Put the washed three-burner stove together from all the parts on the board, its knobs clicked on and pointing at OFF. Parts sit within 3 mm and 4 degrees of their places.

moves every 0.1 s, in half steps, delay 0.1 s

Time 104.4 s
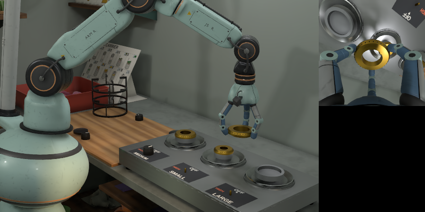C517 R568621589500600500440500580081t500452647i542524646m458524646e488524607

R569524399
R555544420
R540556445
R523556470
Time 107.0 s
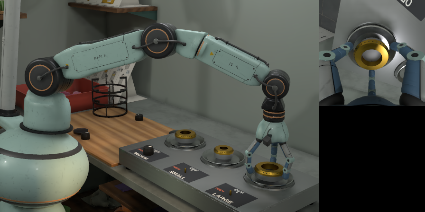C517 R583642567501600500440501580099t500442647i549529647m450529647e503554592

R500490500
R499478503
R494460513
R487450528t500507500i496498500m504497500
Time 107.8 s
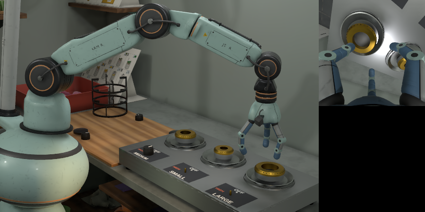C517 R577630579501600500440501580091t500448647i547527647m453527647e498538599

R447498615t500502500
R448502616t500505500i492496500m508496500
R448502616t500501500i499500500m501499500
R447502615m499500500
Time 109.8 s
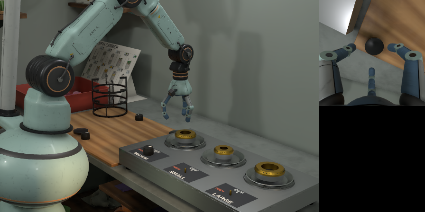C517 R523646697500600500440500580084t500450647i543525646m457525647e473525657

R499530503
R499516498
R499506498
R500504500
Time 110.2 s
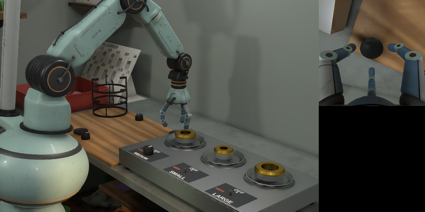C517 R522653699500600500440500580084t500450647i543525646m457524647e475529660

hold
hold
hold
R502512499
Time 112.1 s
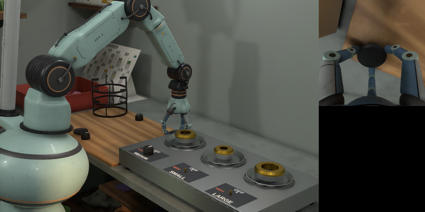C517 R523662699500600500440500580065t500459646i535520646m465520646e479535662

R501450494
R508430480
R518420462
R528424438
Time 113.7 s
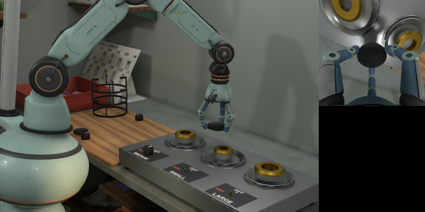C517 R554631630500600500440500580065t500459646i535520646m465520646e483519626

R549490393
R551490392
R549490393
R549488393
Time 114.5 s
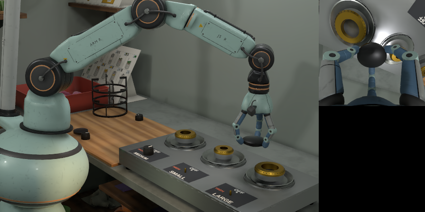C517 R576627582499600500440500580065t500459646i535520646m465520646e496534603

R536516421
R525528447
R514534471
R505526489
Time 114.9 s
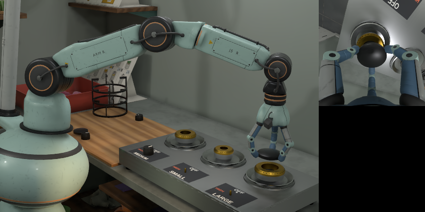C517 R583631567499600500440500580065t500459646i535520646m465520646e502549593

R501514497
R500506500
hold
hold
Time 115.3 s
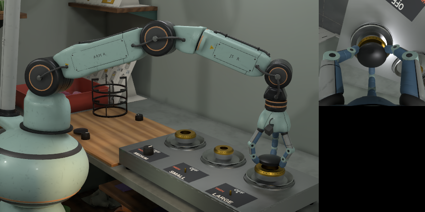C517 R583634566499600499440500580065t500459646i535520646m465520646e503552592

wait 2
R499504503
R499508503502500499500
R501512502
R500516500t500516496i478487493m522488493
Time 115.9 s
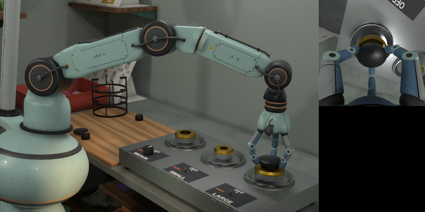C517 R583635567500600500440500580065t500459646i535520646m465520646e503552592

R500514500t500505499i492495499m508496499
R500508500t500499500i501501500m499500500
Rt500497500i502502500m497501500
Rt500496500i504502500m496502500
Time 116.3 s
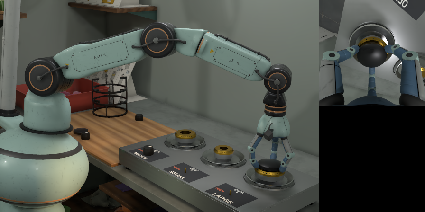C517 R583638567500600500440500580068t500458646i537521647m464521646e503553592

Rt500492500i507504500m493504500
Rt500494500i505503500
hold
R500498500m499501500
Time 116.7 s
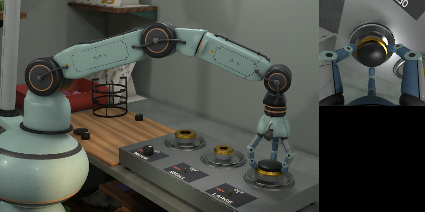C517 R583638567500600500440500580082t500451646i542524647m458524646e503553592

R500490500t500500501
R497478502
R488462511
R477450523t500506500i495497500m505497500
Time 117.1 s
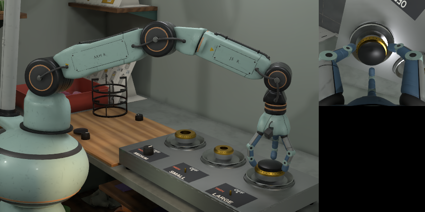C517 R583636567500600500440500580084t500450647i543525646m457525646e503552592

R456456546t500502500i497498500m503498500
R433470566t500510498i487493498m513493498
R416486583t500505500i496498500m504498500
R407498591t500505500i496498500m504498500
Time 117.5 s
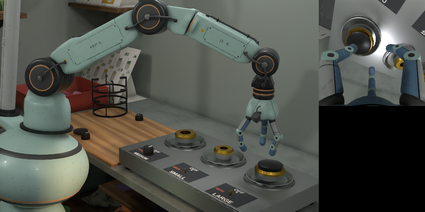C517 R574627576500600500440500580073t500455646i538522646m462522646e495535599

R405508592i499499501m501499501
R405512592t500510498i487492497m513492497
R403512593t500502500i499499500m502499500
R404512590t500509499i490495498m510495498
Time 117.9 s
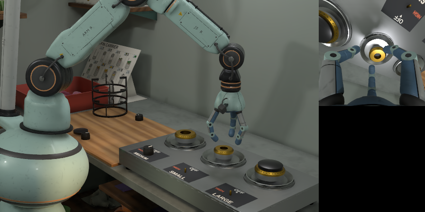C517 R553628596501600500440501580058t500462646i531518646m468518646e482517610

R405512592t500497501i505503502m495503502
R403512593
R405512592
R404512590
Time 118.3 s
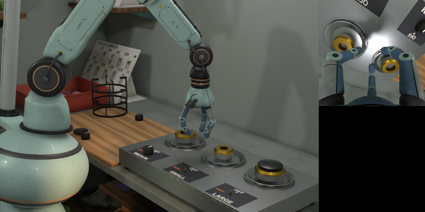C517 R533631616501600500440501580055t500464646i530517646m470518646e470508620

R404512590
R406512589
R407512591
R405512592
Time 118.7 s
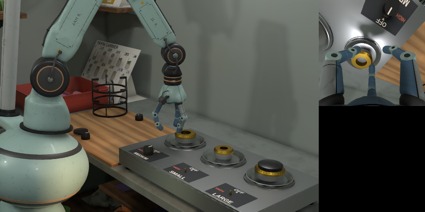C517 R511634636500600499440501580060t500462646i533519647m467519647e459502627

R405512592
R405512592
R407512591
R405512592
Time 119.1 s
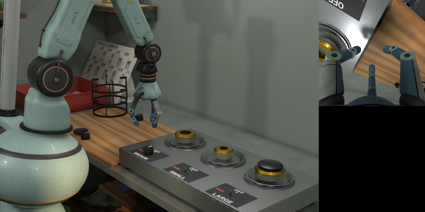C517 R490636656500600499440501580060t500462646i533519647m467519647e451500634

R405512592
R405514592
R405514592501500502500
R403514593
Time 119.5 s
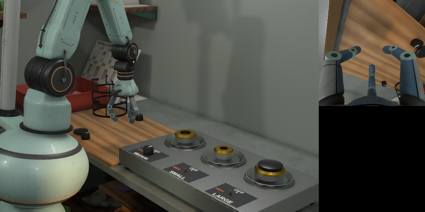C517 R469639676500600499440501580060t500462646i533519647m467519647e445500642

R403514593
R402512594
R403512593
R405514592
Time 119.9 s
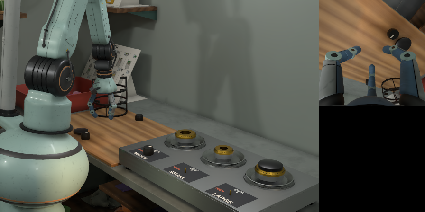C517 R448642696500600499440501580060t500462646i533519647m467519647e439504654

R403514593500500500500
R403514593
R403514593503500501500
R403514593
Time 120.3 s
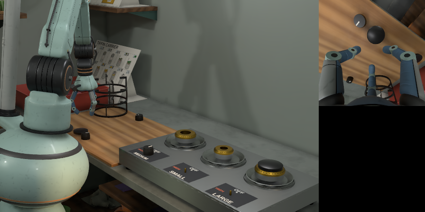C517 R427644715501600499440501580060t500462646i533519647m467519647e429510667

R403514593
R405514592
R414516581
R431518565
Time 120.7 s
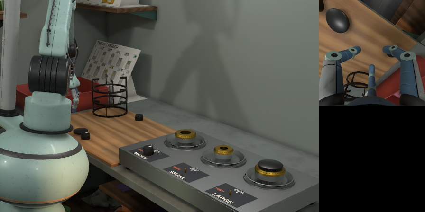C517 R406647735501600500440501580060t500462646i533519647m467519647e418519679

R452522547
R471526529
R487522513
R498514504
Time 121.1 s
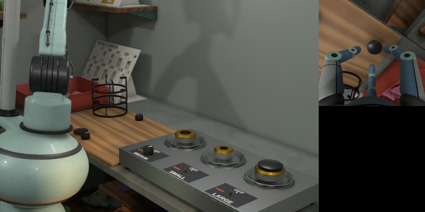C517 R394652746500600500440501580060t500462646i533519647m467519647e411528687

R501506502
hold
hold
hold
hold
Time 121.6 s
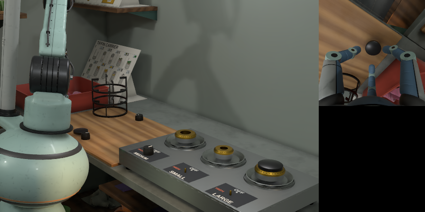C517 R394654746500600500440500580060t500462646i533519647m467519647e411529688

R496514498
R491528497
R492534498
R497532499i499499500m501499500
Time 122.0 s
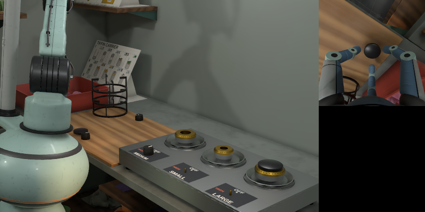C517 R393658746500600500440500580060t500462646i533519647m467519647e410531689

R500528500t500506499i492495498m508495498
R500518500t500504500i495497500m505497500
R499510498t500511500i490495500m509495500
Rt500510501i497498501m503498501
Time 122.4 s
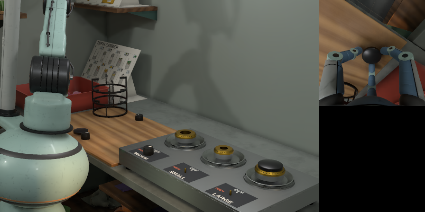C517 R392663746500600500440500580049t500466646i527516646m473516646e410535691

R500502500t500501500i499499500m500501500
Rt500507497i489493495m512493495
Rt500515493i478487489m523487489
Rt500522490i471484484m529483484
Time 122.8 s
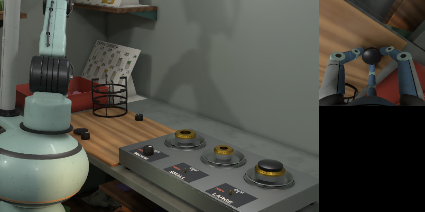C517 R392663746500600500440500580043t500470647i525514646m475515646e409535691

R500498500
R500492500
R502484499
R507472493
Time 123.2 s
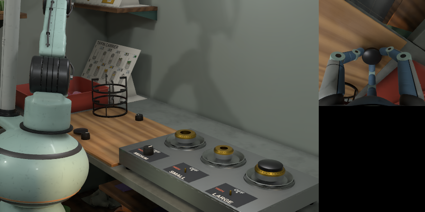C517 R392662746500600500440500580042t500471646i525514646m475515646e410535691

R519460482
R542456465
R563462446
R579472431
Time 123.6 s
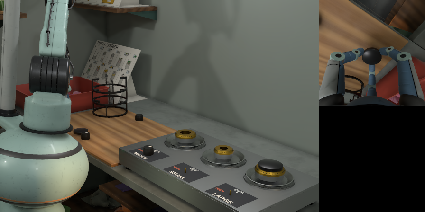C517 R399654740500600501440500580042t500471646i525514646m475515646e413527686

R589480421
R594482418
R594482418497500499500
R592482417
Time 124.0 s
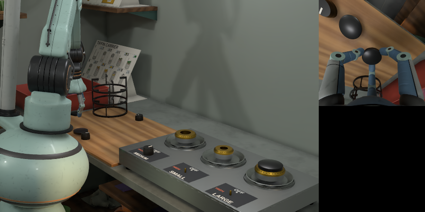C517 R418649723500600501440499580042t500471646i525514646m475515646e424516676

R592482417
R593484419
R594484418
R594482418
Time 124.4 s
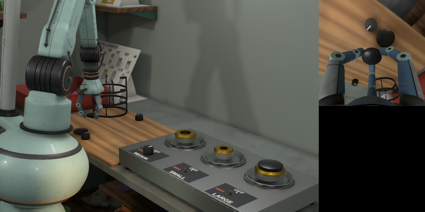C517 R439646705500600500440499580042t500471646i525514646m475515646e434508664

R594482418
R593484419
R594484418
R594482418
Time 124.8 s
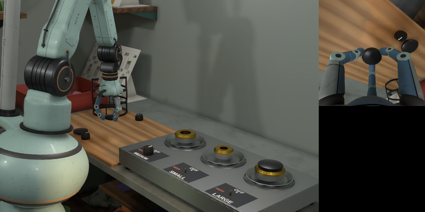C517 R459642687500600501440499580041t500471646i525514646m475515646e442503651

R596482420
R596484420
R596484420i471486485
R596482417
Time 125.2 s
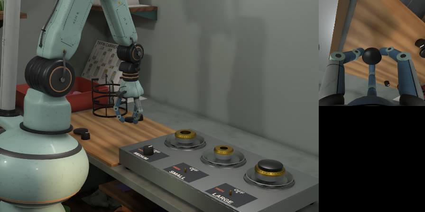C517 R479639669500600500440500580041t500471646i525514646m475515646e448501640

R597482419
R597484419
R597484419
R597484419
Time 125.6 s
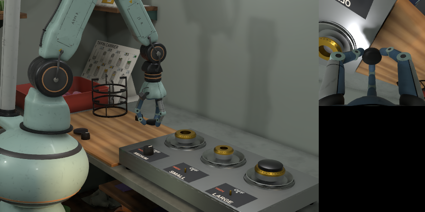C517 R500635651500600500440500580041t500471646i524515646m475515646e453501633

R597484419
R596484417
R597484419
R597484419
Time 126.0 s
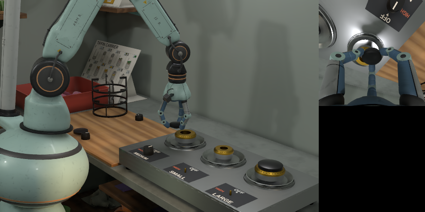C517 R520631633500600500440500580041t500471646i524515646m475515646e461503627

R597484419
R596486417
R594490418
R582500429
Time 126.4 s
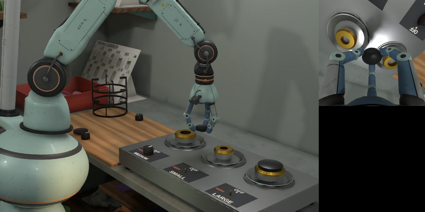C517 R541628615500600500440500580041t500471646i524515646m475515646e472509620

R569512442
R547526462
R524534479
R509526492
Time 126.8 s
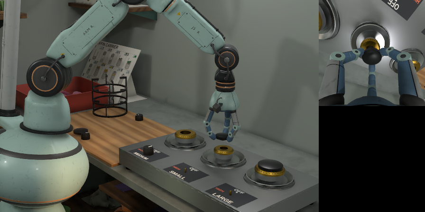C517 R554631603500600500440500580041t500471646i524515646m475515646e483518614

R502516499
hold
hold
R500500500
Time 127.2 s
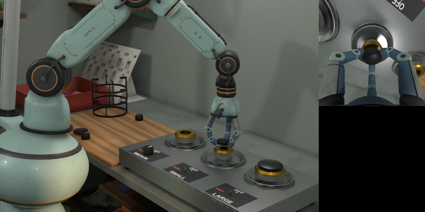C517 R555634603501600500440501580041t500471646i524515646m475515646e485520613

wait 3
R501504502
R499508503501500502500
R499514503
R500516500t500515494i478488489m522488489
